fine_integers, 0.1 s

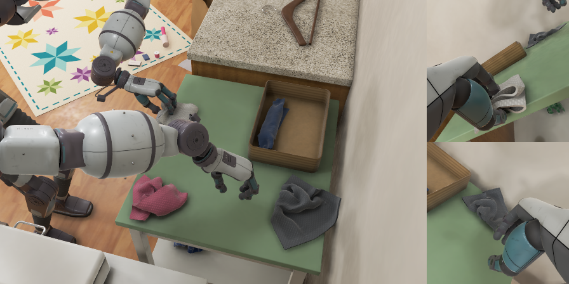R 900 -210 121, 0 0 -100, 100 9 0, 34, tips 21 31 153, 30 85 154, 6 85 154. L 589 126 27, 49 4 -87, -87 -6 -50, 19, tips 21 -37 153, 30 -77 154, 6 -76 155. Camera 1004 -855 1079, -16 63 -76, 97 23 -1
90050,-20998,12056,-21197,-23119,13,3367,2126,3072,15301,2986,8470,15434,581,8487,15432,58906,12571,2692,-19868,18562,-4912,1872,2126,-3749,15329,2977,-7746,15449,613,-7575,15490

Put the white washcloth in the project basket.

90067,-21005,12048,-21216,-23096,33,3375,2139,3035,15308,2985,8450,15448,577,8501,15414,59164,12597,2860,-20081,18774,-4579,1015,2126,-4249,15329,2977,-7246,15449,614,-7192,15459
